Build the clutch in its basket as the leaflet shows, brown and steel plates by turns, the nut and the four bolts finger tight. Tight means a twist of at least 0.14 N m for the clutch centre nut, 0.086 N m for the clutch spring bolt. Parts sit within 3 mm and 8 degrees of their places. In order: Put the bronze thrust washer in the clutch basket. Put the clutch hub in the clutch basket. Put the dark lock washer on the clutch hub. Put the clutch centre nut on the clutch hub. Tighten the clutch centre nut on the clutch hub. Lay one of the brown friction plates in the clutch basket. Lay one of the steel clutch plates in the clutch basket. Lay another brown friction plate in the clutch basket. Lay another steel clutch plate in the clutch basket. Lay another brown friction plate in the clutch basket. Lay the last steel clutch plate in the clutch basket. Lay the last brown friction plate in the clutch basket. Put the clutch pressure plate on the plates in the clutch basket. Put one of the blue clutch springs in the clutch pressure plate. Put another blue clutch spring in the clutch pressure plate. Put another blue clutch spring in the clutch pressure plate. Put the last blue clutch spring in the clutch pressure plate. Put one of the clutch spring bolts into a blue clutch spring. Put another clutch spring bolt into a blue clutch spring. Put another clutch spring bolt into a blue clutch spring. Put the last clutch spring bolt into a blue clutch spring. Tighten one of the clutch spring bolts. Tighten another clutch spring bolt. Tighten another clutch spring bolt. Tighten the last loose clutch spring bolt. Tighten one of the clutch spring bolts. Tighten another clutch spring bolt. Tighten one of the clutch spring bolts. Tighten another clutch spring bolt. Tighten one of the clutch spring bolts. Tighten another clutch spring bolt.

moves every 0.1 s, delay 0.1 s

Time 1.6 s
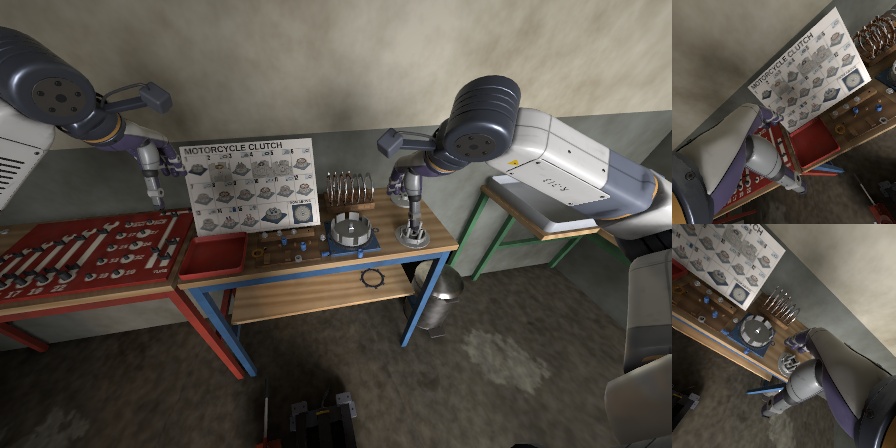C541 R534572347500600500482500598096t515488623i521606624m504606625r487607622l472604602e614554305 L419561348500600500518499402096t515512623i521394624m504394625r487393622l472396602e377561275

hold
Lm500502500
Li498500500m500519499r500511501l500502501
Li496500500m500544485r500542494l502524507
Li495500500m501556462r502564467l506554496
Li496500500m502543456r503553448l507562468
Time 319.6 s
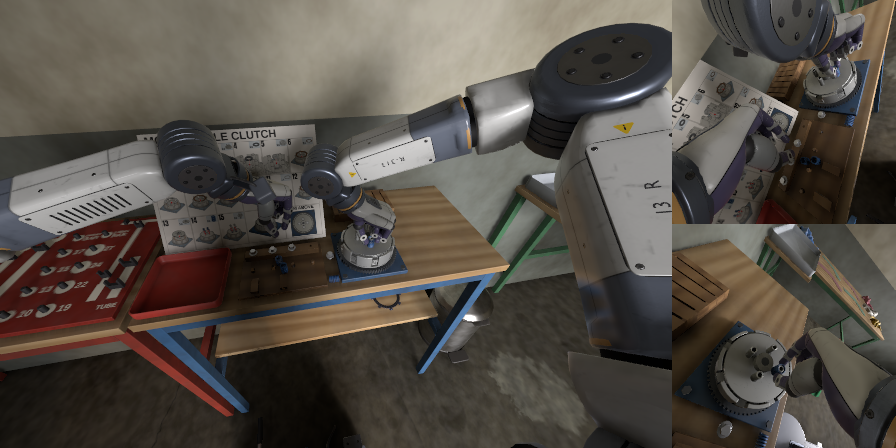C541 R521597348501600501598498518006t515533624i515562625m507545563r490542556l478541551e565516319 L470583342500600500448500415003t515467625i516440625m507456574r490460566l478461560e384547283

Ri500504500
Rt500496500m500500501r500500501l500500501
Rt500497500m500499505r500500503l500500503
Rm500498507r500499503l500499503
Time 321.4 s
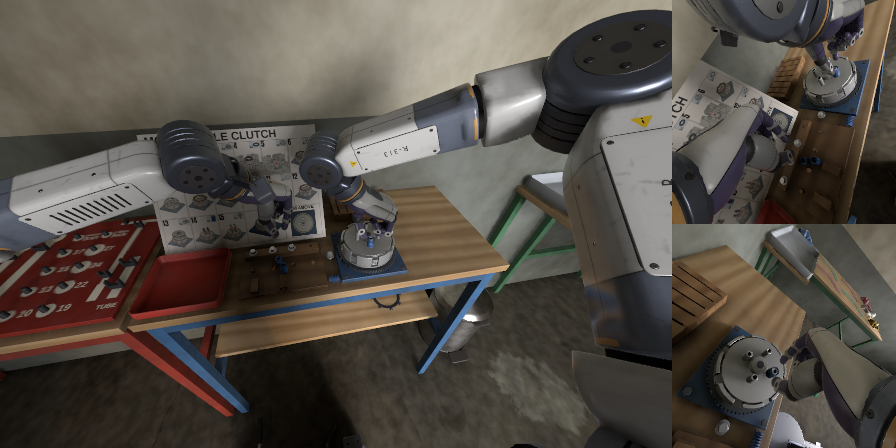C541 R521592348501600501598499518013t515527624i515566625m507544574r490540566l478539560e566514318 L470583342500600500448500415003t515467625i516440625m507456574r490460566l478461560e384547283

hold
R505499502500493500500t500502500i500498500 L508506497501495504500t500508500i499492500
R510498504500486500500t501506499i501494499m500500498r500500498l501501498 L519513495502489508500
R518496505499477500500t500502500i500498500m499500500r500501500l501500500 L532521492502482512500
R523495506499471500500t500505499i500495499m500500499r500500499l500500499e536493486 L540526490503476516500
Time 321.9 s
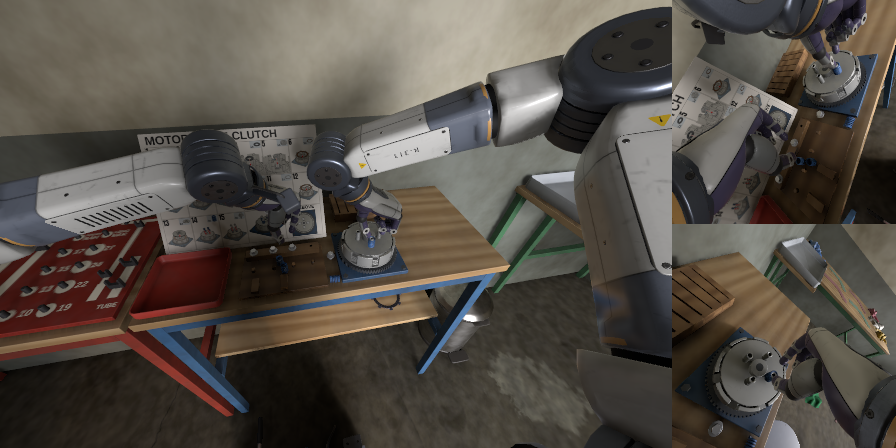C541 R525591349501600501593498536007t515531624i516563625m506544573r490540565l479539559e573513316 L477588340490599501461497408014t514474625i515433625m507456574r490460566l478461560e393545290

R525495507500468500500t500499500i499500500m500500501r500500501l500500501e542495483 L544529489504473518500
R524495507500467500500i499501500m500500501e546500481 L544529489505473518500
R524495507500467500500t500497501r500500501e550505478 L542530489504474517500e592498528
R524495507500467501500e554516478 L537529490504477516500e583508517
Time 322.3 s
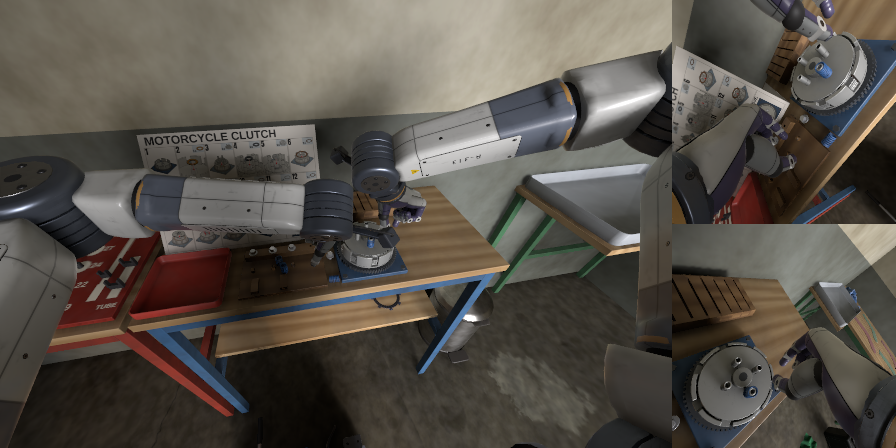C541 R534589352501600500566499575008t515530624i515563625m506543574r490540566l479539560e591513308 L493600336466594498499497400015t514474625i515432625m507456574r490460566l478461560e427542306

R524494507500467500500e557527477 L524524494503486511500e554520510
R524495507500467500500e553528473 L510518497501494505500e521525504
R522495508500467500500e550528468 L500510499e504517503
R522494508500467500500e545534469 L499503500
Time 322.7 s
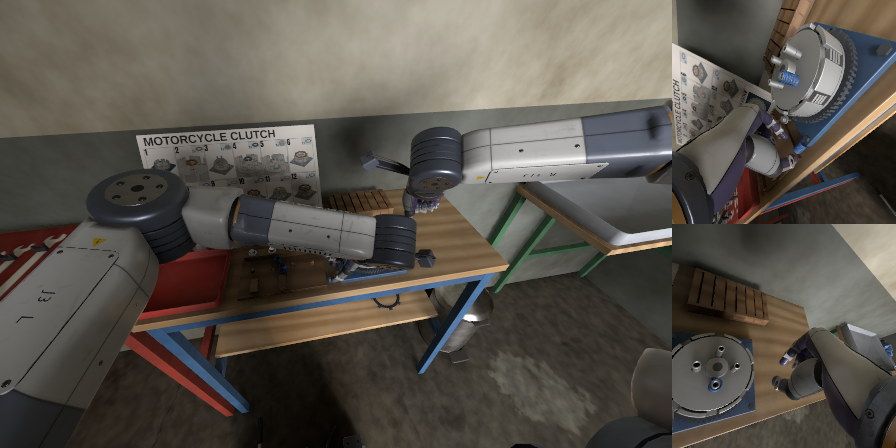C541 R543587355500600500530500596009t515529624i515563625m506544574r490540566l479539560e608521300 L499607334457590494513500401015t514474625i515432625m507456574r490460566l478461560e441548308

R524494507500467500500
R526495507500467500500 L501500500
R525495508500466500500
R523494507500468500500
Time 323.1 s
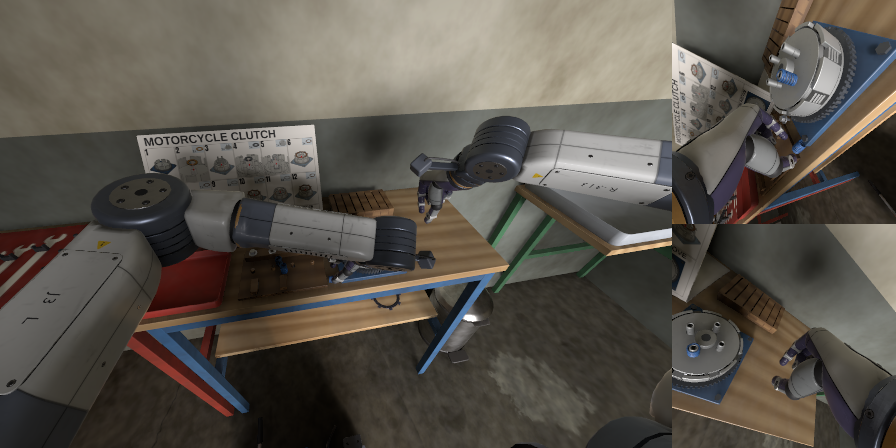C541 R553585358500600500482500598009t515529624i515563625m506544574r490540566l479539560e624534288 L499608334457590495513500401015t514474625i515432625m507456574r490460566l478461560e441550309

R519495506500473500500
R514497504500480500500
R507499503500489500500
R502500501
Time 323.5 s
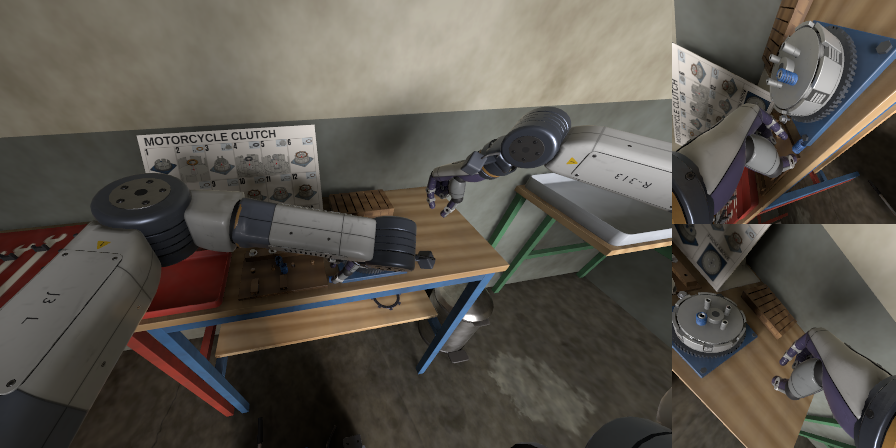C541 R560583361500600500450500587009t515529624i515564625m506544574r490540566l479539560e630541281 L499608334457590495513500401015t514474625i515432625m507456574r490460566l478461560e441550309

hold
hold
hold
L500501500
L500504500500500501500
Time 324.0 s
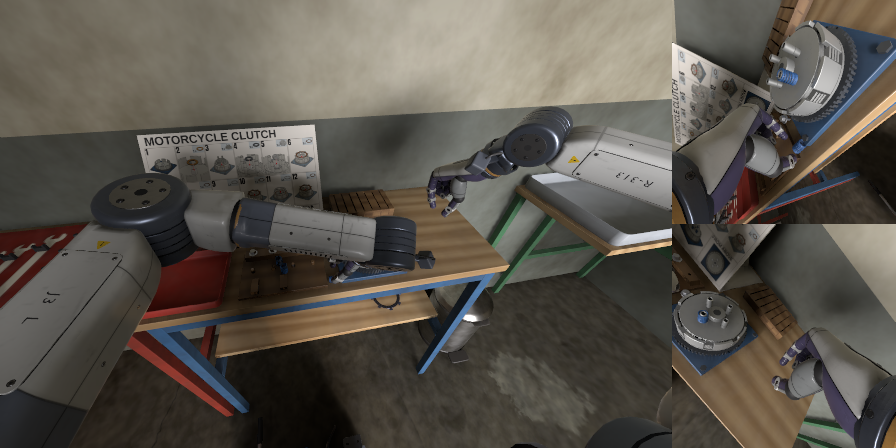C541 R560583361500600500449500586009t515529624i515564625m506544574r490540566l479539560e630541281 L499608334457590495513500401015t514474625i515432625m507456574r490460566l478461560e441550309

L501506500500500503500
L501506500499500503500
L501506500499501503500
L500506500e503507500
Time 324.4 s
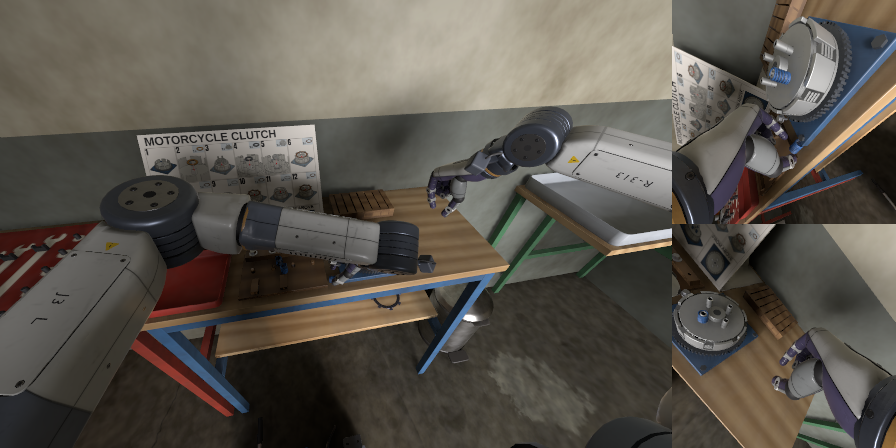C541 R560583361500600500449500586009t515529624i515564625m506544574r490540566l479539560e630541281 L499610334454588494513500401015t514474625i515432625m507456574r490460566l478461560e443551309

Re500498499 L500506500500500502500e503510501
L500506500e502511501
L500506500500500501500e501510501
L500507499e500509500
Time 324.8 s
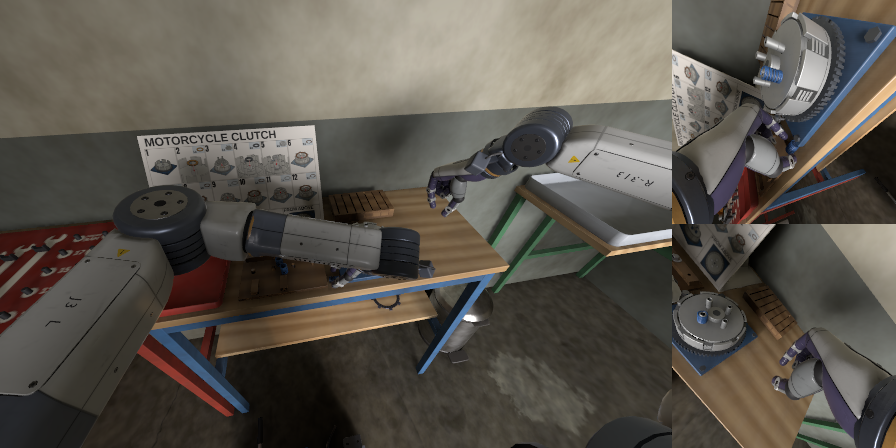C541 R560584361500600500449500586009t515529624i515564625m506544574r490540566l479539560e630541281 L499613334451587494513500401015t514474625i515432625m507456574r490460566l478461560e444556309

L500505500
L501504501
hold
L500499500
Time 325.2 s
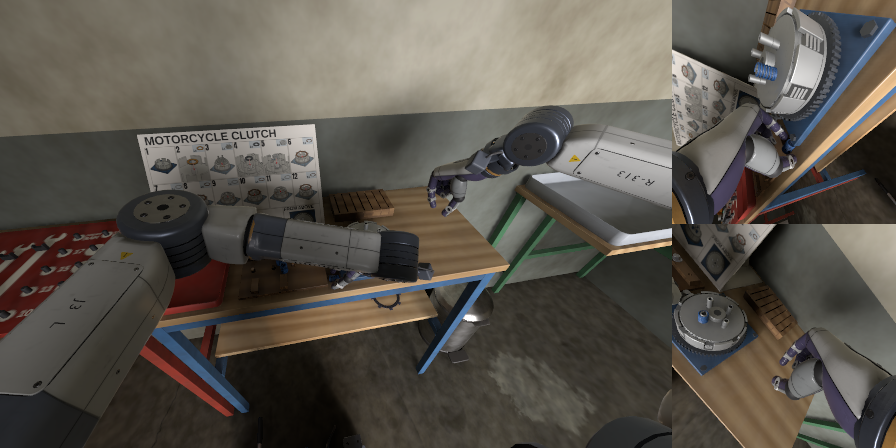C541 R561583361500600500449500586009t515529624i515564625m506544574r490540566l479539560e630540281 L499613334452587495513501401015t514474625i515432625m507456574r490460566l478461560e444556309

Lt501500500i501500500
hold
hold
L501501500500500500500i500499500
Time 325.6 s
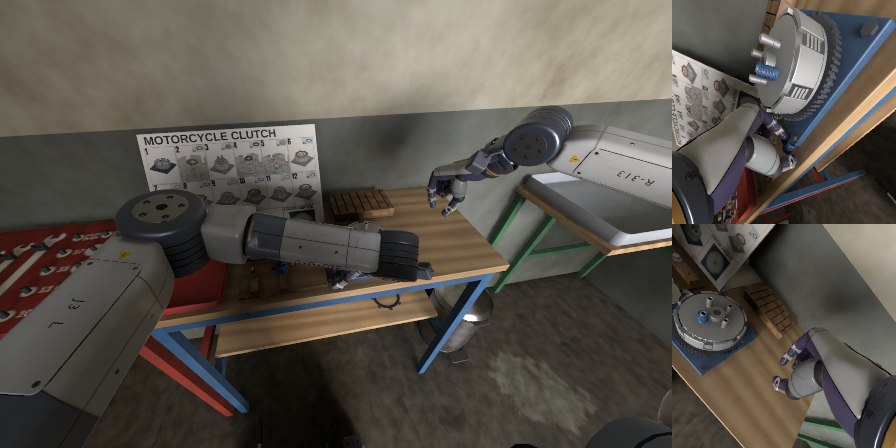C541 R560583361500600500449500586009t515529624i515564625m506544574r490540566l479539560e630540281 L499613334452587494513500401015t515474625i515433625m507456574r490460566l478461560e443556309

hold
L501499501
L500496501
L501493501
L501490500
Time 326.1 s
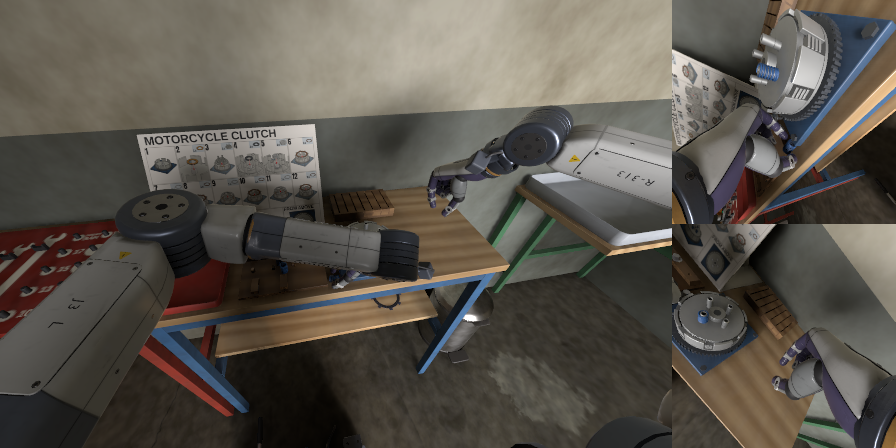C541 R560583361500600500449500586009t515529624i515564625m506544574r490540566l479539560e630540281 L499612334452587494513501401015t515474625i515432625m507456574r490460566l478461560e444555309

L501488500
L500490500
L500493501
hold
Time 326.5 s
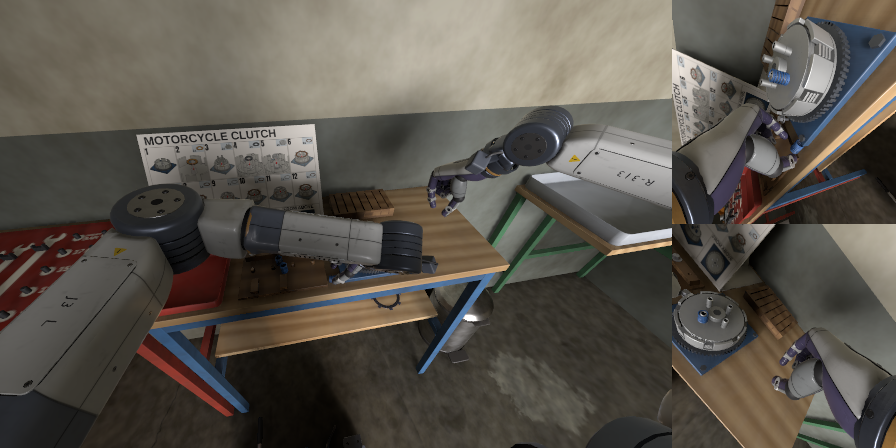C541 R560583361500600500449500586009t515529624i515564625m506544574r490540566l479539560e630540281 L500608334452587494513501401015t515474625i515432625m507456574r490460566l478461560e444554309

hold
hold
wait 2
L499500500499499496500
L498500500497499493500
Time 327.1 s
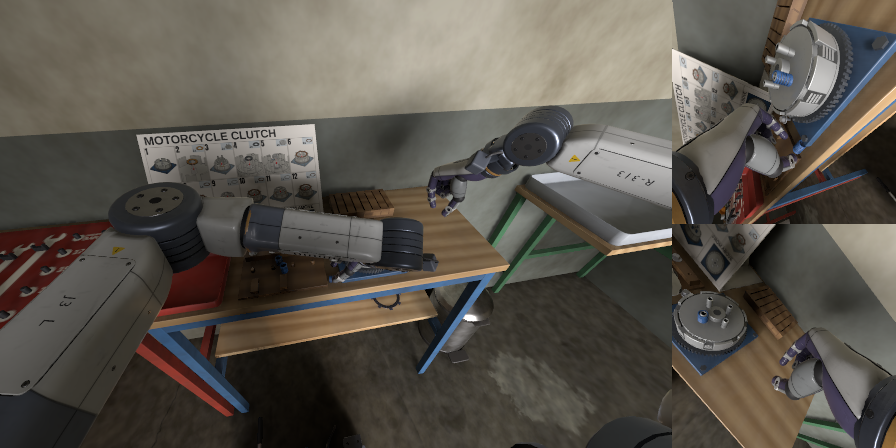C541 R560583361500600500449500586009t515529624i515564625m506544574r490540566l479539560e630540281 L500607334452588494513500401015t515474625i515432625m507456574r490460566l478461560e443554309

L497499500497499491500
L498499500497499492500
L499499500498499495500
hold
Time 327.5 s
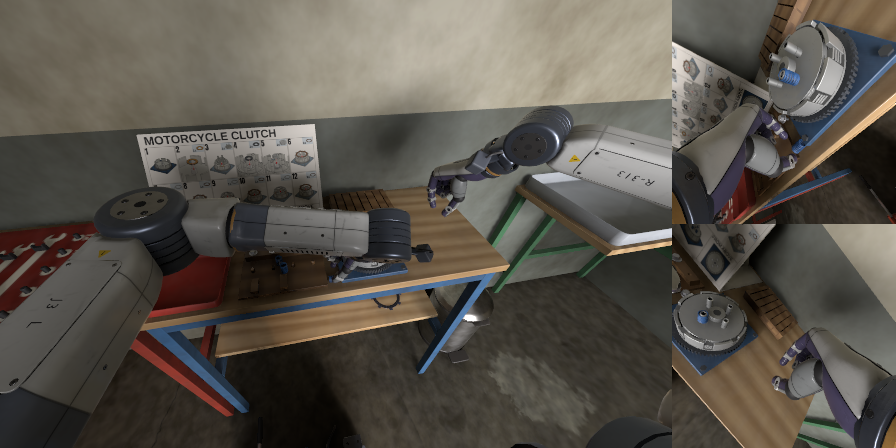C541 R561583361500600500449500586009t515529624i515564625m506544574r490540566l479539560e630540281 L499607334462592490514495401015t515474625i515432625m507456574r490460566l478461560e438555309

L500500500500500499500
hold
hold
hold
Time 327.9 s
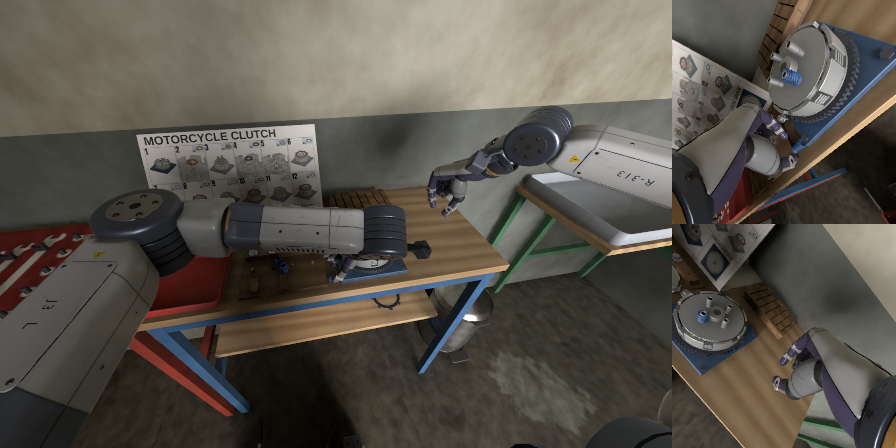C541 R560583361500600500449500586009t515529624i515564625m506544574r490540566l479539560e630540281 L499607334464593489514494401015t515474625i515432625m507456574r490460566l478461560e437556308

hold
L500502500
L500504500
L500505500500500499500
L500506500e499499501
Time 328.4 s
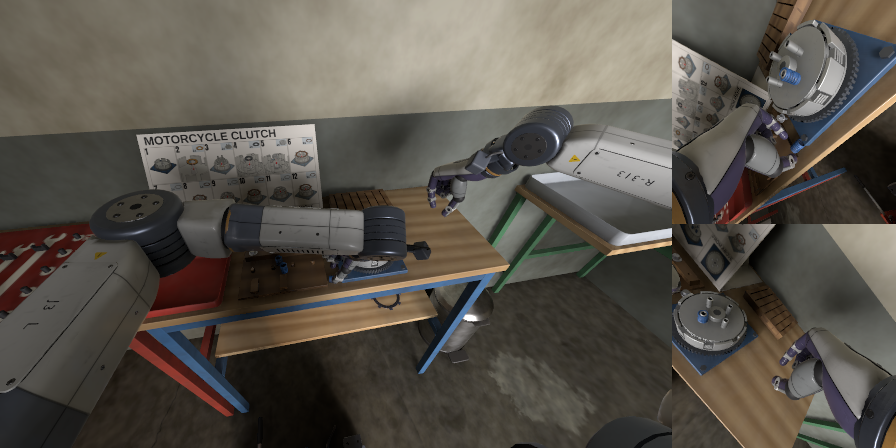C541 R560583361500600500449500586009t515529624i515564625m506544574r490540566l479539560e630540281 L499608334464593489514494401015t515474625i515432625m507456574r490460566l478461560e437556308

L500506500e499497500
L500505500500501499500e499498500
L500506500e498500500
L499506500e499500500
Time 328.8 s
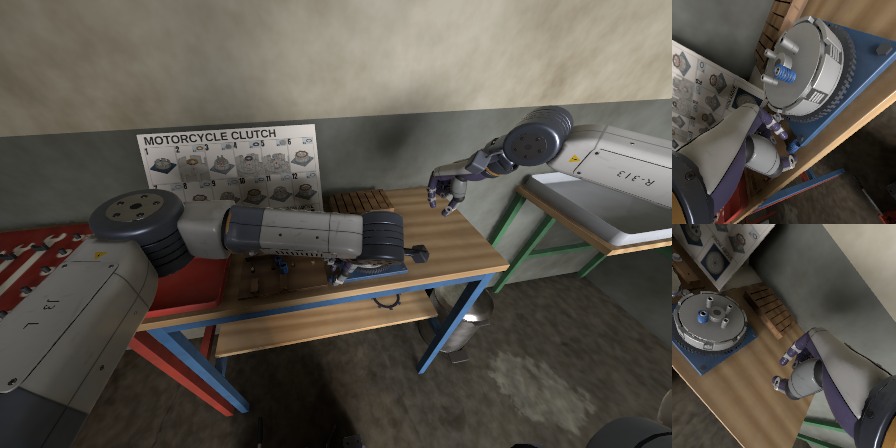C541 R560583361500600500449500586009t515529624i515564625m506544574r490540566l479539560e630540281 L499611334465593490514494401015t515474625i515432625m507456574r490460566l478461560e436556308

L500506500
L500506500
L500505500
L500504500
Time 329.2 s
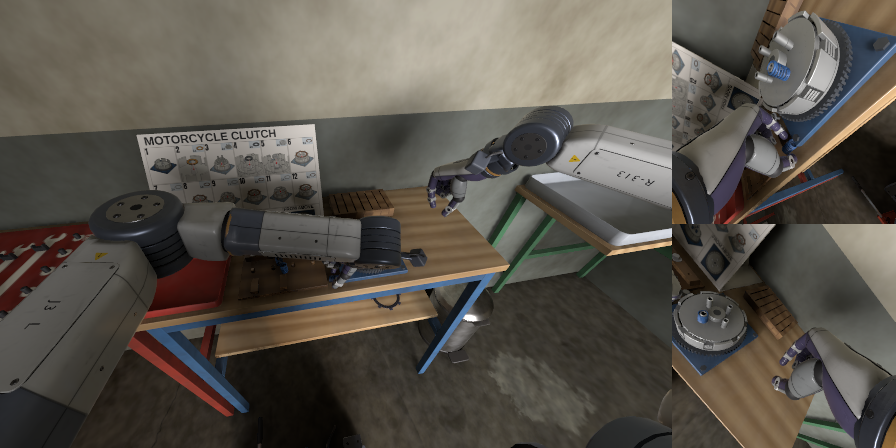C541 R560583361500600500449500586009t515529624i515564625m506544574r490540566l479539560e630540281 L499613334465593490513494401015t515474625i515432625m507456574r490460566l478461560e436556308

L500500500
hold
hold
hold
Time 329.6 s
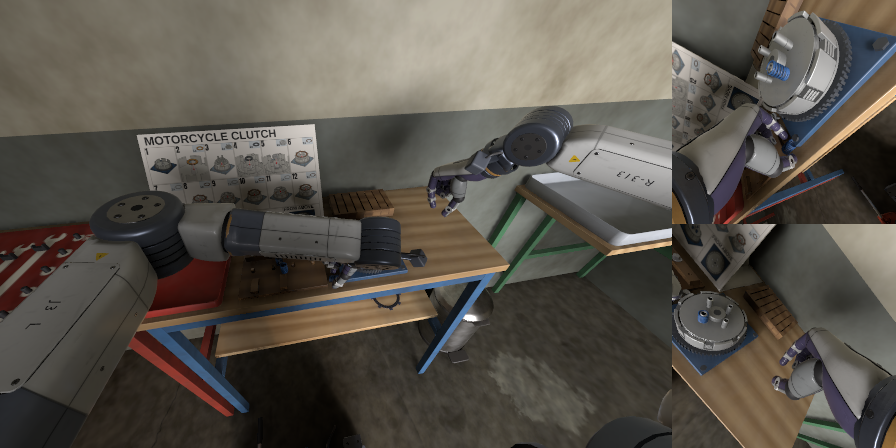C541 R560583361500600500449500586009t515529624i515564625m506544574r490540566l479539560e630540281 L499613334465593490513494401015t515474625i515432625m507456574r490460566l478461560e436556308

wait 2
L500498500i499500500
L500495500
L500490500e501491500
L500488500e501486500
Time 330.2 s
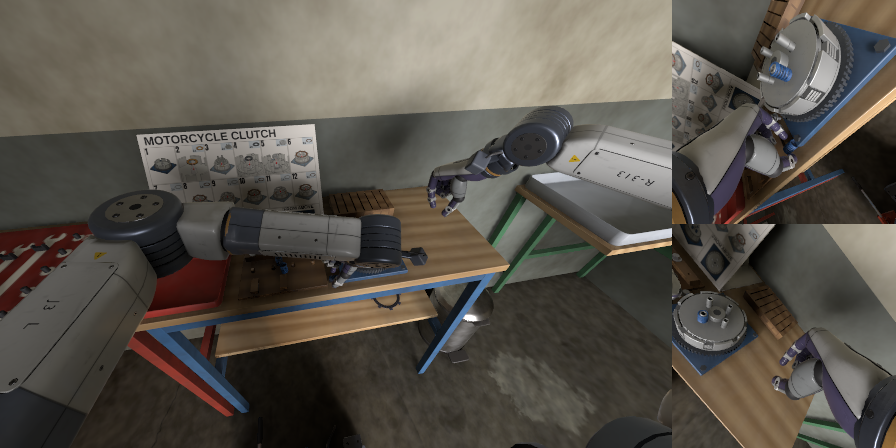C541 R560583361500600500449500586009t515529624i515564625m506544574r490540566l479539560e630540281 L499611334465593490513494401015t515474625i515432625m507456574r490460566l478461560e436555308

Re500501500 L500489500e501484500
L500493500e501485499
L500496500
hold
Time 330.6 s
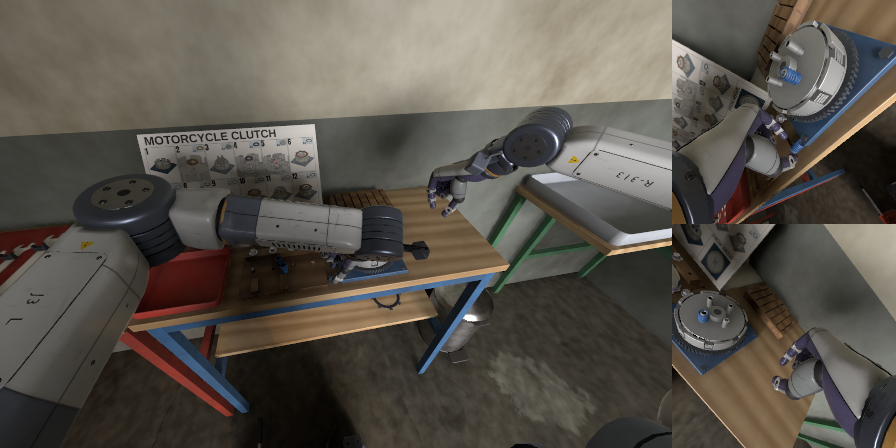C541 R560583361500600500449500586009t515529624i515564625m506544574r490540566l479539560e630540281 L499607334465593490513494401015t515474625i515432625m507456574r490460566l478461560e436549308

hold
hold
hold
L501503500502500501500
L501505500503500501500
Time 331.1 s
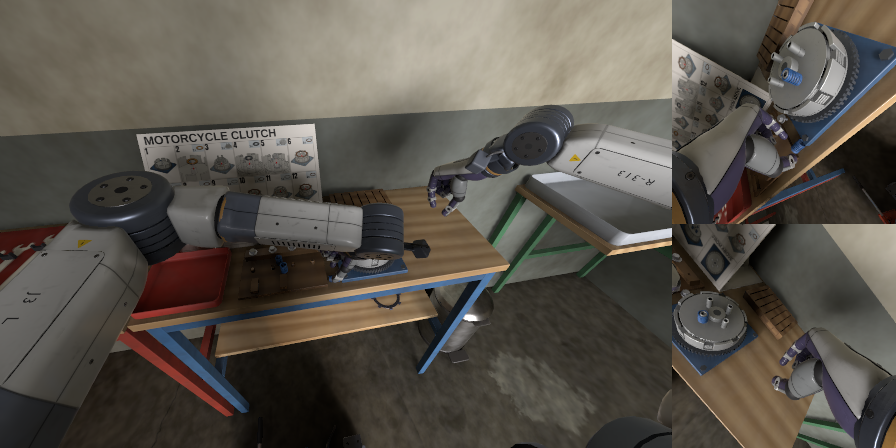C541 R560582361500600500449500586009t515529624i515564625m506544574r490540566l479539560e630540281 L499607334465593490513494401015t515474625i515432625m507456574r490460566l478461560e436549308

L501508499504500501500
L500509499504500502500e504512501
L500509499e502516501
L500508500e500515501
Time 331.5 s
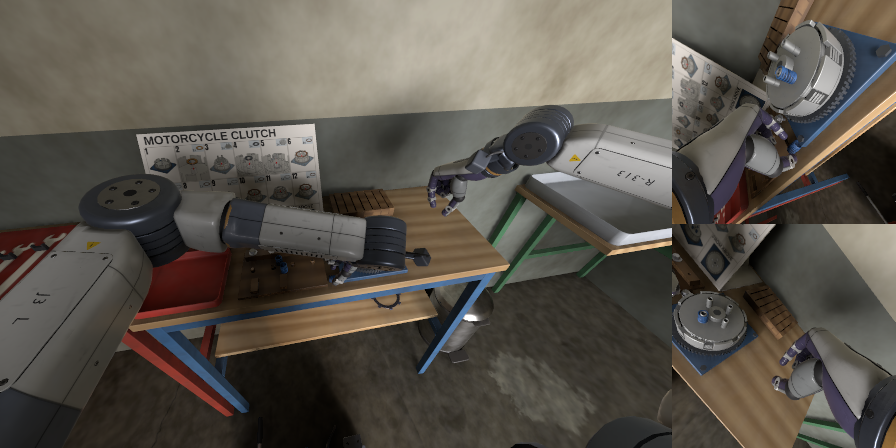C541 R560583361500600500449500586009t515529624i515564625m506544574r490540566l479539560e630540281 L499611334463593495513500401015t515474625i515432625m507456574r490460566l478461560e438553309

L500506501
L500504500
L500503500
L500502500
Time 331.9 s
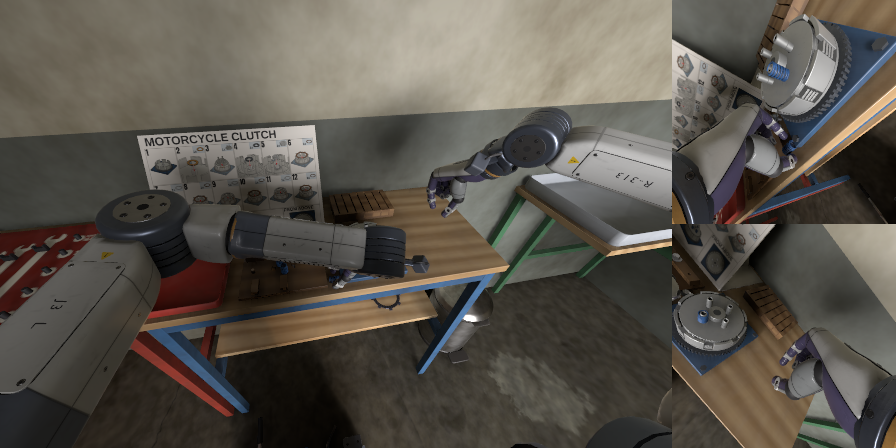C541 R560583361500600500449500586009t515529624i515564625m506544574r490540566l479539560e630541281 L500613334463593495513500401015t515474625i515432625m507456574r490460566l478461560e438556309

hold
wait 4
Lt500494500i501505500
hold
Li501505500
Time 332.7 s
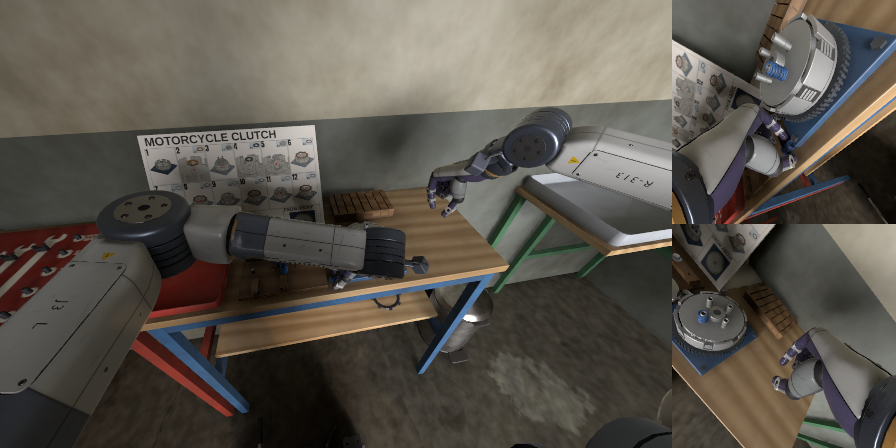C541 R560583361500600500449500586009t515529624i515564625m506544574r490540566l479539560e630541281 L500614334463593495513500401010t515471625i515435625m507456574r490460566l478461560e438556309

Lt500495500i500505500
Lt500495500i500505500
Lt500495500i500505500
Lt501497499i501503499
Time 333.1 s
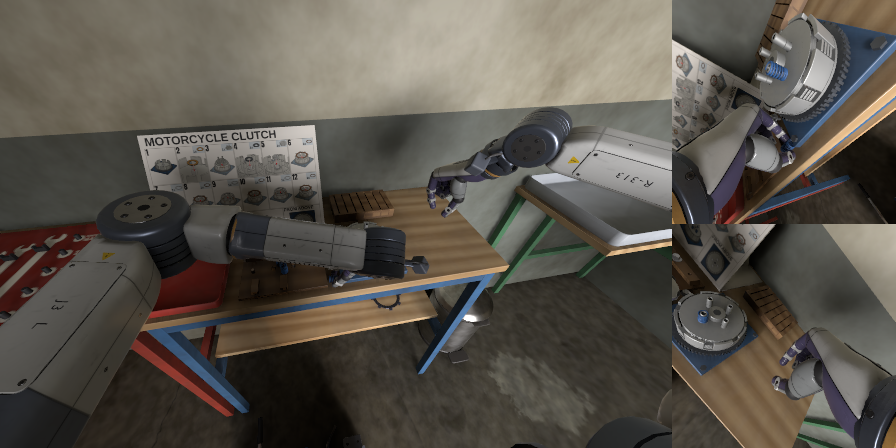C541 R560583361500600500449500586009t515529624i515564625m506544574r490540566l479539560e630541281 L500614334463593495513500401005t515468625i515438626m507456574r490460566l478461560e438556309

Lt501493497i501507497m500500498r500499499l501500498
Lt501491497i501509497m500500497r500500497
Ll501500497
Lt501493498i501506498m500500497r500500497
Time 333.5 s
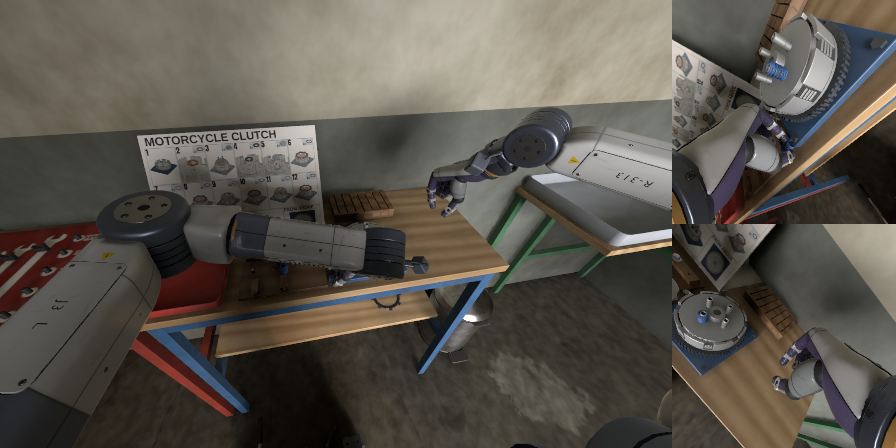C541 R560583361500600500449500586009t515529624i515564625m506544574r490540566l479539560e630541281 L500614334463593495513500401004t515467624i515440625m507456572r490460564l479461558e438556309

Lt501495499i501504499m500500497r500500497l500500497
Lm500500497
Lm500500497r500499498l500499498
Lt500495499
Lt500496499i500504499m500500499
Lt500499500i500501500m500500501r500500501
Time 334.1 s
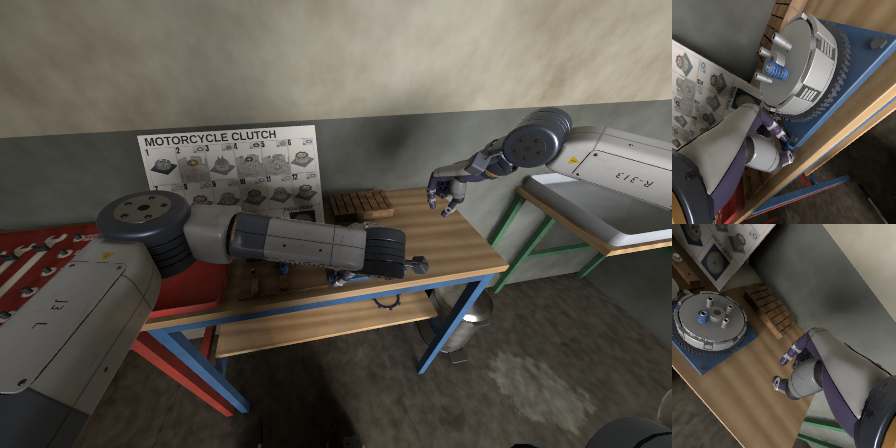C541 R560583361500600500449500586009t515529624i515564625m506544574r490540566l479539560e630541281 L499614334463593495513500401005t515467625i516439625m507456568r490459560l479460554e438556309

Lt500501500i500499500r500501501l500501501
Lt500503500i500497500
Lt500504500i500496500
hold
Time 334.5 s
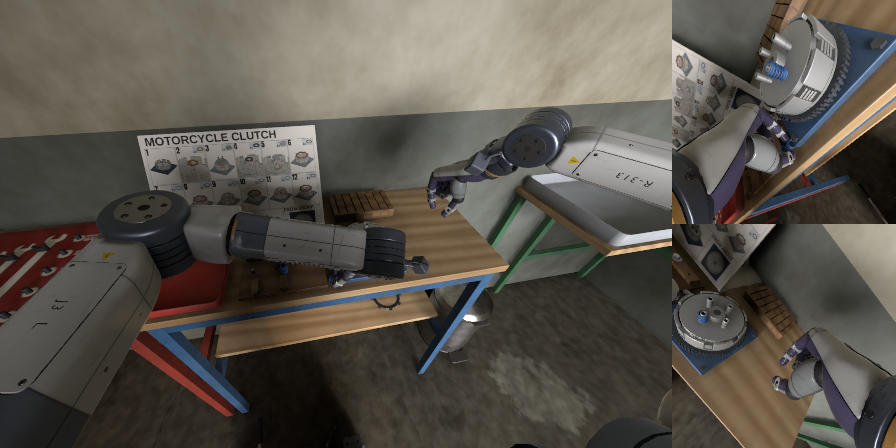C541 R560583361500600500449500586009t515529624i515564625m506544574r490540566l479539560e630541281 L500614334463593495513500401008t515469625i516438625m507456569r490460561l478461555e438556309

Li500497500
Li500497500
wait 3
L500501500i499499500
L500502500
hold
L499503500
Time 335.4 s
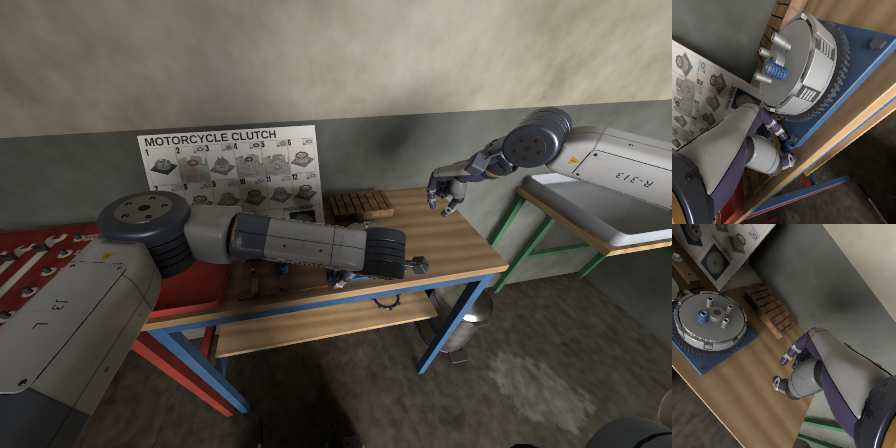C541 R560583361500600500449500586009t515529624i515564625m506544574r490540566l479539560e630541281 L500614334463593495513500401012t514472625i515434625m507456569r490460561l478461555e438556309

Lt501500500
hold
Lt502501500
Li500500501
hold
L499503500500499500500
L499503500t502500500i501500500
hold
Lt501495500i501506500m499501506r500499505l500500504
Lt500495500i500505500
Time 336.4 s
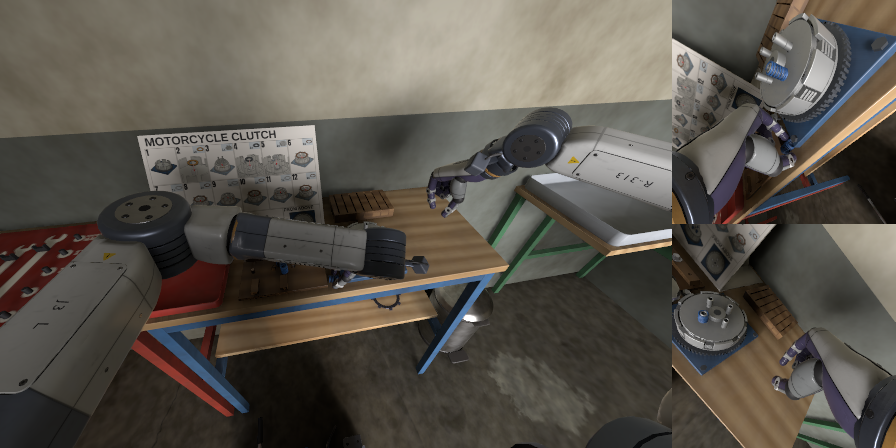C541 R560583361500600500449500586009t515529624i515564625m506544574r490540566l479539560e630541281 L500614334463593495514501401012t515472624i515434626m507456569r490460561l478461555e438557309

Lt500494500i500506500
Lt500495500i501508499
Lt500495500i501508499
Lt500499500i501506499
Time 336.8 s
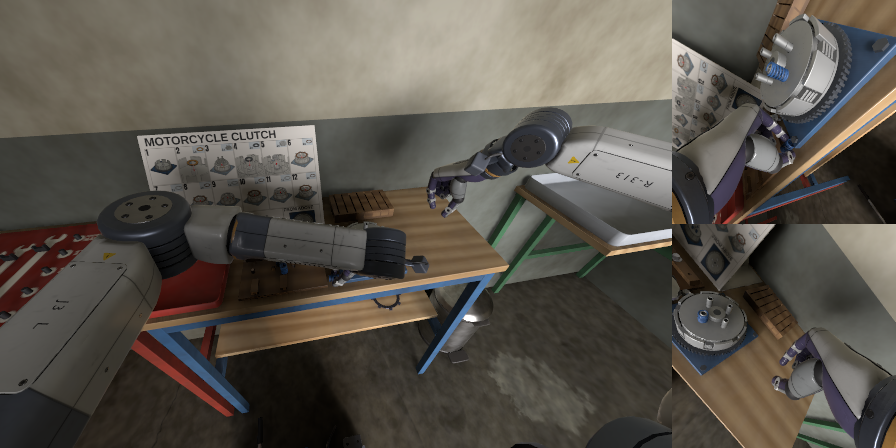C541 R560583361500600500449500586009t515529624i515564625m506544574r490540566l479539560e630541281 L500614334463593496514501401005t515467625i515437626m506457574r490459566l478461559e438556309

Lt500495498i501508497m500500499r500500499
Lt501491497i502512496m500500497r500500497l501500497
hold
Lm500500497r500500497
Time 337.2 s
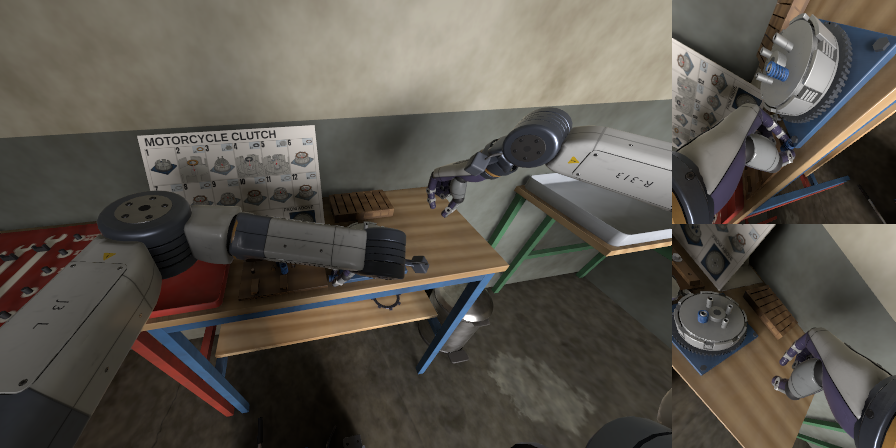C541 R560583361500600500449500586009t515529624i515564625m506544574r490540566l479539560e630541281 L499614334463593495514501401004t515467625i515439626m506457574r490459565l478461559e438556309

Lm500500497r499500497l501499498
Lm500500497l501499498
Lm500500497r500500497l500499498
L500500500500500500500
Lm500500497r500499497l500500498
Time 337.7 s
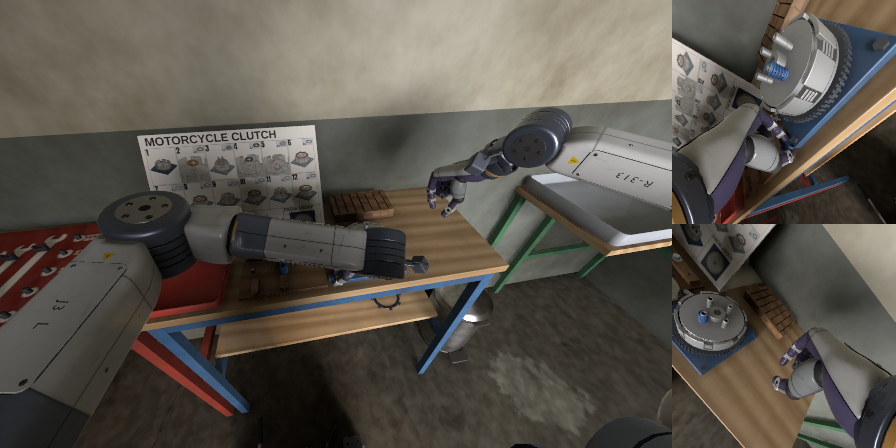C541 R560583361500600500449500586009t515529624i515564625m506544574r490540566l479539560e630541281 L499614334463593495514501401004t515467625i515440626m506456569r490459560l479460554e438556309

hold
Lm500500497r500499497l500499498
Lt501492498i501508498
Lt500497499i500503499m500500499r499500500l501500500
Lt500501500i500499500m500500502r500500501l500501501
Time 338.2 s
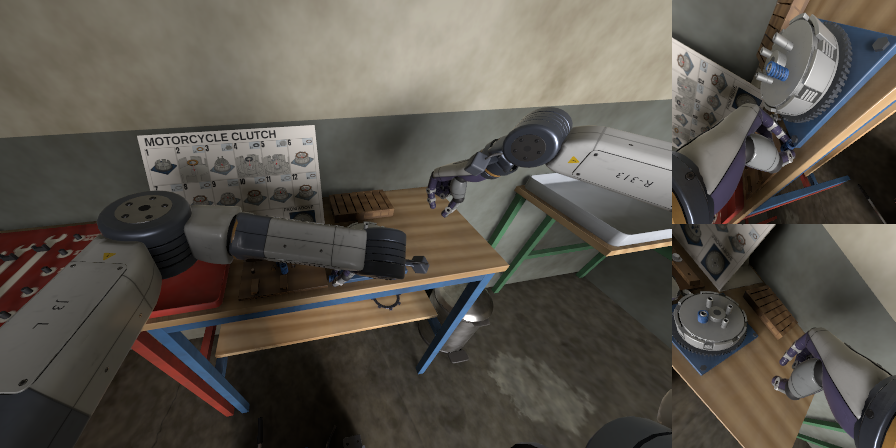C541 R560583361500600500449500586009t515529624i515564625m506544574r490540566l479539560e630541281 L500614334463593495514501401004t515467625i516440626m506456565r490458557l478459552e438556309

Lt500503500i500497500m500500502
Lt500504500i500495500
Lt500504500
hold
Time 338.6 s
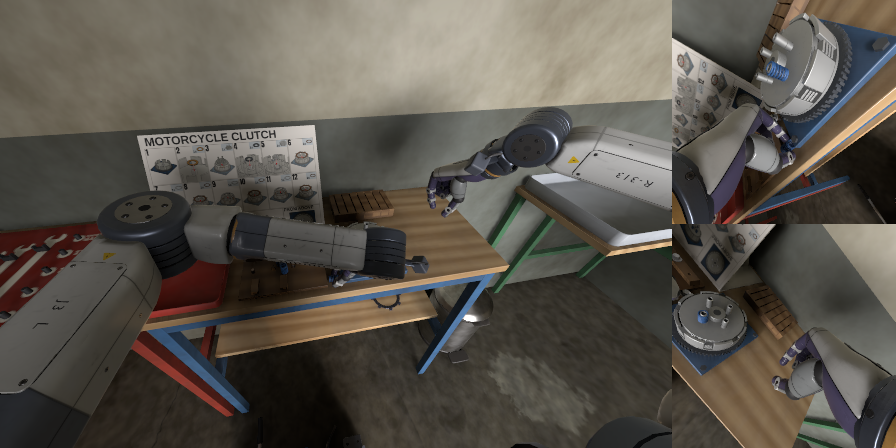C541 R560583361500600500449500586009t515529624i515564625m506544574r490540566l479539560e630541281 L500614334463593495514501401008t515470625i516437626m506456567r490458558l478460553e438556309

Li499498500
Li499498500
hold
Li500500499
L500503500i500501500
L500506499
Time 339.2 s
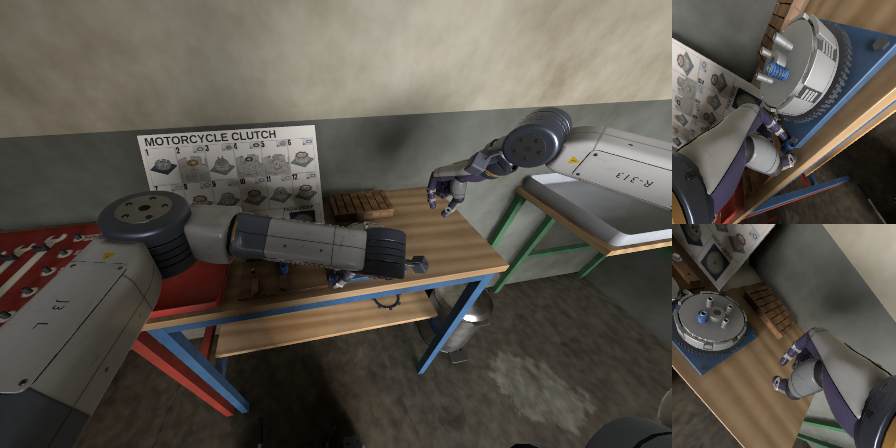C541 R560583361500600500449500586009t515529624i515564625m506544574r490540566l479539560e630541281 L500614334463593495514501401012t515472625i515434625m506456567r490458558l478460553e438556309

L499508499499501500500
L499509499t502501500
L499509500499500500500
hold
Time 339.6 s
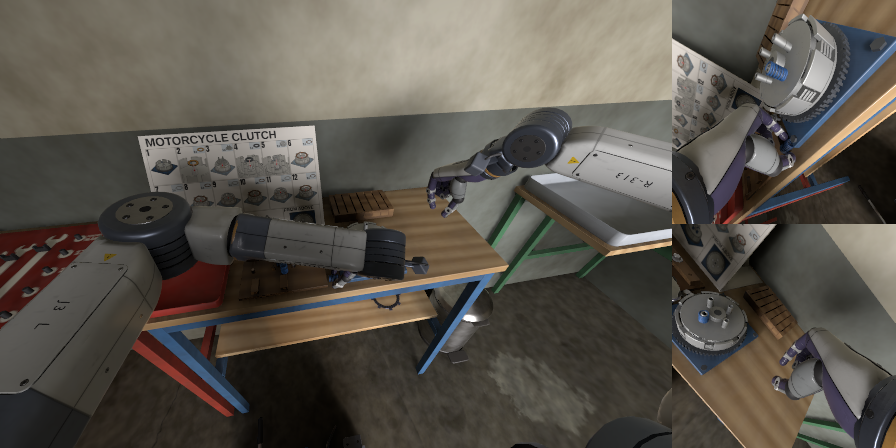C541 R560583361500600500449500586009t515529624i515564625m506544574r490540566l479539560e630541281 L500614335463593496514501401012t514472624i515433626m506456567r490458558l478460553e438557309

Lt503501500
hold
hold
L499509499t502496500i501506500m500500507r500501508l501501507
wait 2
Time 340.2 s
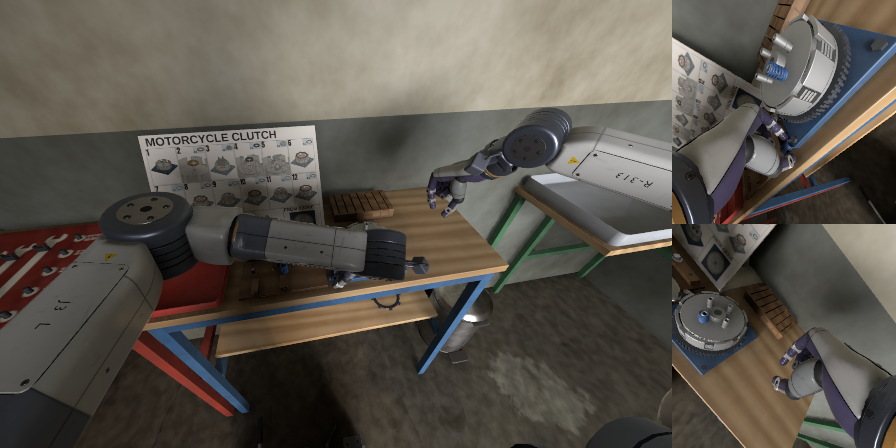C541 R560583361500600500449500586009t515529624i515564625m506544574r490540566l479539560e630541281 L500614335463593496514502401012t514472624i515434626m506457570r490459562l479461556e438557309

Lt501496500i501508499
Lt501496500
Lt501496500i501508499
Lt501495500i501509499
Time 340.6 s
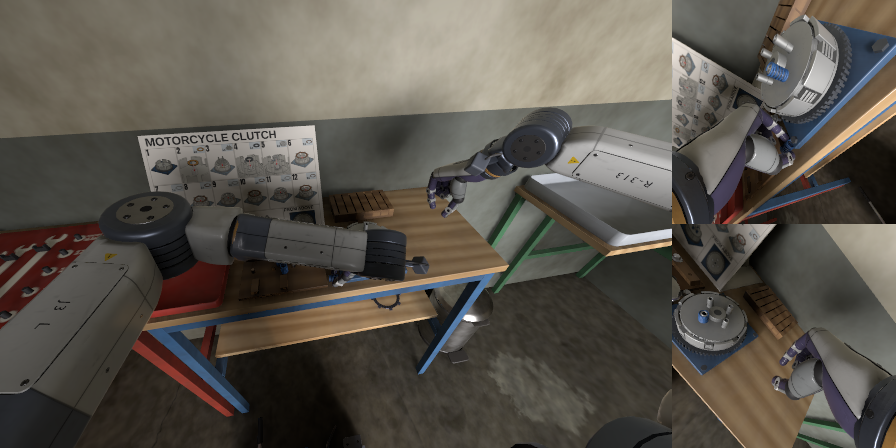C541 R560583361500600500449500586009t515529624i515564625m506544574r490540566l479539560e630541281 L500614335463593497514502401007t514468624i515436626m506456574r490459566l479461560e438557309

hold
Lt501498500i502510499
Lt501497499i501509498l500500499
Lt501492498i502513496m500500497r500500497l500500498
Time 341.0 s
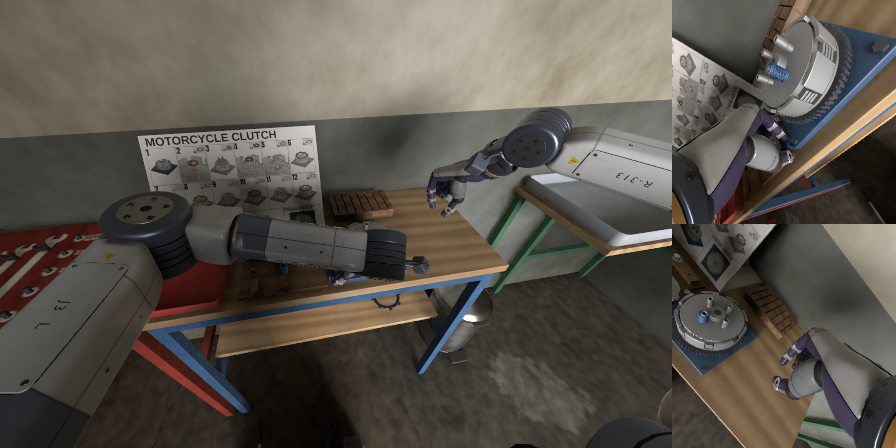C541 R560583361500600500449500586009t515529624i515564625m506544574r490540566l479539560e630541281 L500614335463593497514502401005t514466625i515437627m506456574r490459566l479461560e438557309

Lt501491497i502514495l501500497
Lt501490497i502515495m500500497
Lm500500497r500500497l501499497
Lm500500497
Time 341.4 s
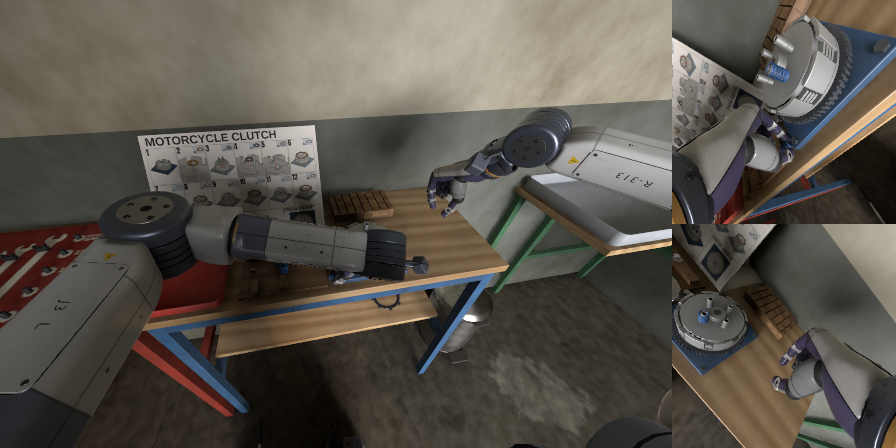C541 R560583361500600500449500586009t515529624i515564625m506544574r490540566l479539560e630541281 L500614335463593497514503401003t515464624i515437627m506456570r490459562l479460556e438557309

Lm500500497r500500497l500500498
Lm500500497r500500497l500500498
hold
L499508497m500500497r499499497l500500498
L499506497
L499505498m500500497l500499498
